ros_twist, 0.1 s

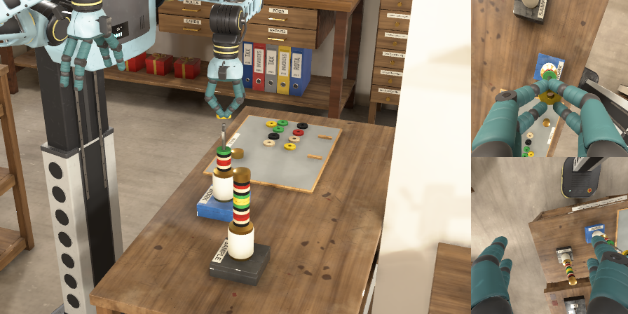R 343 -379 452, 0 0 -100, 0 100 0, 112, tips 19 -66 131, 19 66 131, -19 66 131, -19 -66 131. L 470 -75 281, 4 -11 -99, -90 -44 1, 0, tips 20 5 128, 19 -7 129, -19 -11 130, -19 13 130. Base. Camera 1265 -1345 953, -45 76 -47, 85 52 1

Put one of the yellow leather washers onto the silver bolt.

right_twist: {linear: {x: 0.000, y: 0.000, z: 0.000}, angular: {x: 0.00, y: 0.00, z: 0.00}}
right_gripper: {position: 0.112}
right_thumb: {thumb_x: 0.000, thumb_y: 0.000, thumb_z: 0.000}
right_index: {index_x: 0.000, index_y: 0.000, index_z: 0.000}
right_middle: {middle_x: 0.000, middle_y: 0.000, middle_z: 0.000}
right_ring: {ring_x: 0.000, ring_y: 0.000, ring_z: 0.000}
left_twist: {linear: {x: -0.001, y: -0.001, z: -0.033}, angular: {x: 0.00, y: 0.00, z: 0.00}}
left_gripper: {position: 0.000}
left_thumb: {thumb_x: 0.000, thumb_y: 0.000, thumb_z: 0.000}
left_index: {index_x: 0.000, index_y: 0.000, index_z: 0.000}
left_middle: {middle_x: 0.000, middle_y: 0.000, middle_z: 0.000}
left_ring: {ring_x: 0.000, ring_y: 0.000, ring_z: 0.000}
cmd_vel: {linear: {x: 0.000, y: 0.000}, angular: {z: 0.00}}
